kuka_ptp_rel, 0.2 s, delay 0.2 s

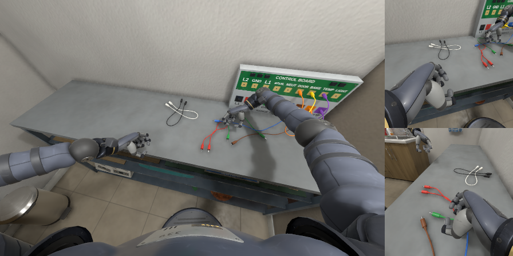R joints 66 31 -74 38 123 -89 -59, 559 -227 45, -54 20 -82, 34 94 0, 14, tips 17 26 106, 17 67 108, 7 43 74, -10 40 66, -22 39 60. L joints 74 78 -105 128 51 -20 69, 412 182 90, -10 -57 -82, -98 18 0, 13, tips 17 -27 107, 17 -67 107, 7 -44 74, -10 -40 66, -22 -39 60. Torso joints 751. Base. Head -2 52. Camera 126 -2 596, 62 -2 -79, -3 -100 0

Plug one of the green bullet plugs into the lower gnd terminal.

R: PTP_REL {A1 -1.23, A2 1.05, A3 0.19, A4 2.64, A5 -0.10, A6 1.45, A7 0.64}
R: GRIP(13.8)
L: PTP_REL {A1 -0.04, A2 0.00, A3 0.07, A4 0.11, A5 -0.19, A6 -0.10, A7 0.19}
L: GRIP(13.4)
